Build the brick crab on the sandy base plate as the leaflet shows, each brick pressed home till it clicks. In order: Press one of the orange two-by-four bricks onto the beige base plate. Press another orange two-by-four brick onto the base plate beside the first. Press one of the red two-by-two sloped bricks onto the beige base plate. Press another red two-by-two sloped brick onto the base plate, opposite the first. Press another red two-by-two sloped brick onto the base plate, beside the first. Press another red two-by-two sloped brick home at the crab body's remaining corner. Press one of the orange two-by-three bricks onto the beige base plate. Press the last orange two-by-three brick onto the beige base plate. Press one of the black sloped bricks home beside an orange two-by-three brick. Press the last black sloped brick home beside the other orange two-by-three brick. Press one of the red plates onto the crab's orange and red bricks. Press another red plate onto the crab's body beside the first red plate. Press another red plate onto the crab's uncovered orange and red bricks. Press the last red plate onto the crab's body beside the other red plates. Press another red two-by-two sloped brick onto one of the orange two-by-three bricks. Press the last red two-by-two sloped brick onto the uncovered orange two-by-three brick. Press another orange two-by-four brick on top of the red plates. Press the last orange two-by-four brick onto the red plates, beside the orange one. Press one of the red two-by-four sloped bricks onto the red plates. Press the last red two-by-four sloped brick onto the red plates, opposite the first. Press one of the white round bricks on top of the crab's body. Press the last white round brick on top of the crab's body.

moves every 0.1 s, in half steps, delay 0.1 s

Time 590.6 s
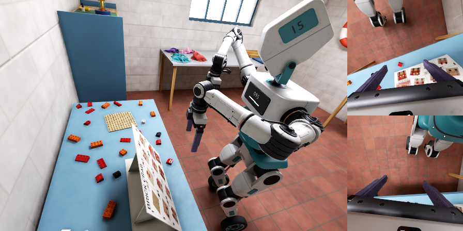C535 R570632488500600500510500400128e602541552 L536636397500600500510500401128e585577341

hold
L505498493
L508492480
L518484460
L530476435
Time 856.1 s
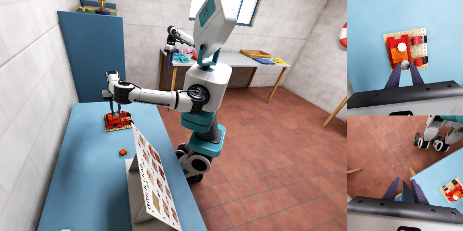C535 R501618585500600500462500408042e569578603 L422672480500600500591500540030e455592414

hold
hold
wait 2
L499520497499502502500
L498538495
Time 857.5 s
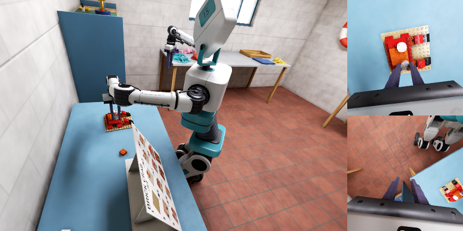C535 R502618585500600500462500408042e569578603 L421678480499600500592501540030e455595414

L508514497
L503520499
L500522500
L501518498499500497500
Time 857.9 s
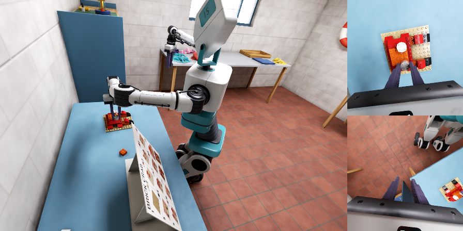C535 R502618585500600500462500408042e569578603 L422678479499600500592501540030e455595414

hold
hold
L500508500500500500505
L500502500500500500512
L500500500
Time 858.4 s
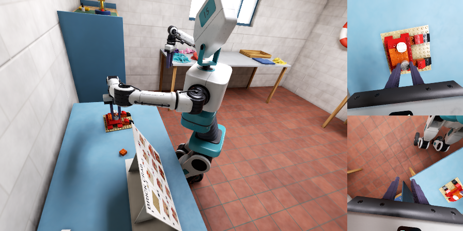C535 R502618585500600500462500408042e569578603 L422678479499600500592501540030e455595414

hold
hold
L502496501
L502480501
Re500498500 L499462497e501474498
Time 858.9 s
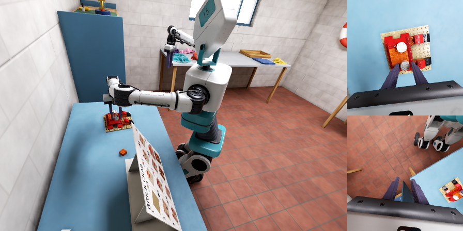C535 R501618585500600500462500408042e569578603 L422678479499600500592501540042e455594414

L494442489
L492428477501500498528
L484424461
L479424448498500499500
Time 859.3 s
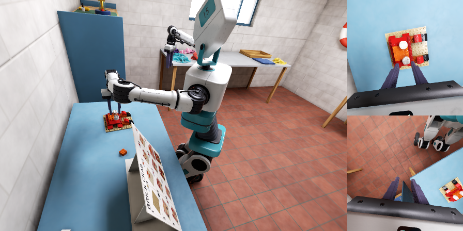C535 R502618585500600500462500408042e569578603 L420664476500600500592500540042e456587408

L475426437
L474430434
L475436437
L477444442
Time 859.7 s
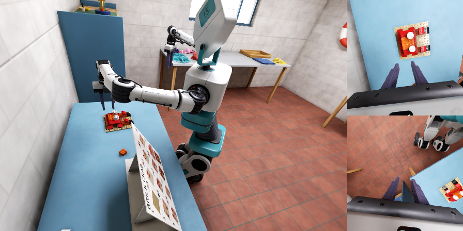C535 R502618585500600500462500408042e569578603 L415648462500600500592500540042e458581399

L483460458
L491476476
L496490490
hold
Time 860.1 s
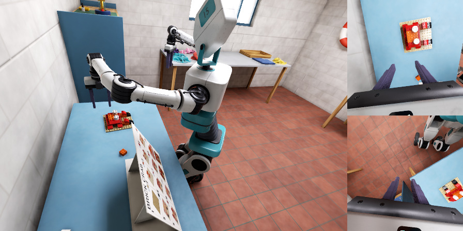C535 R502618585500600500462500408042e569578603 L412640454500600500592500540070e459579396

hold
hold
hold
hold
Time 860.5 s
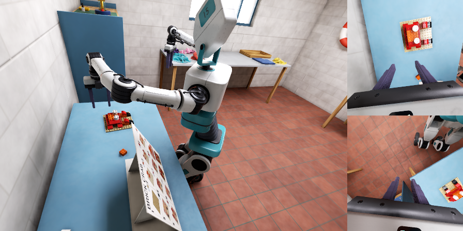C535 R502618585500600500462500408042e569578603 L411640454500600499592500540070e459579396

hold
hold
hold
hold
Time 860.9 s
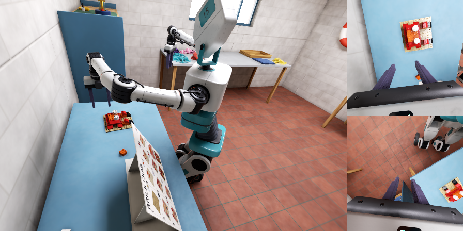C535 R502618585500600500462500408042e569578603 L411640454500600499592500540070e459579397

done
